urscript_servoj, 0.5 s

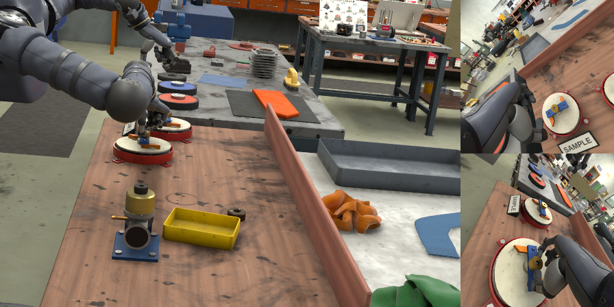R joints 73 26 -90 118 54 -58 33, 405 57 60, 0 0 -100, 44 90 0, 12, tips 12 28 107, 21 65 108, 6 44 64, -10 41 57, -22 42 52. L joints 122 84 -111 139 69 -75 60, 420 299 203, 0 0 -100, -100 -4 0, 21, tips 17 -22 106, 17 -72 108, 6 -44 74, -10 -40 66, -22 -39 59. Torso joints 705. Camera 431 -1893 635, 10 95 -29, 99 -7 11
servoj([1.2778, 0.4616, -1.5680, 2.0629, 0.9413, -1.0186, 0.5761]) # right
rq_move(224) # right
set_thumb([0.012, 0.028, 0.107]) # right
set_index([0.021, 0.065, 0.108]) # right
set_middle([0.006, 0.044, 0.064]) # right
set_ring([-0.010, 0.041, 0.057]) # right
set_little([-0.022, 0.042, 0.052]) # right
servoj([2.1357, 1.4599, -1.9409, 2.4207, 1.2005, -1.3056, 1.0458]) # left
rq_move(199) # left
set_thumb([0.017, -0.022, 0.106]) # left
set_index([0.017, -0.072, 0.108]) # left
set_middle([0.006, -0.044, 0.074]) # left
set_ring([-0.010, -0.040, 0.066]) # left
set_little([-0.022, -0.039, 0.059]) # left
set_torso([0.705])

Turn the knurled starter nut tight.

servoj([1.2392, 0.4159, -1.5552, 2.1165, 0.7403, -1.2113, 0.9318]) # right
rq_move(255) # right
set_thumb([0.022, 0.049, 0.095]) # right
set_index([0.021, 0.045, 0.095]) # right
set_middle([0.006, 0.045, 0.064]) # right
set_ring([-0.010, 0.043, 0.056]) # right
set_little([-0.021, 0.042, 0.051]) # right
servoj([2.1361, 1.4618, -1.9408, 2.4190, 1.2017, -1.3047, 1.0424]) # left
set_thumb([0.016, -0.022, 0.107]) # left
set_index([0.016, -0.073, 0.108]) # left
set_little([-0.021, -0.040, 0.059]) # left
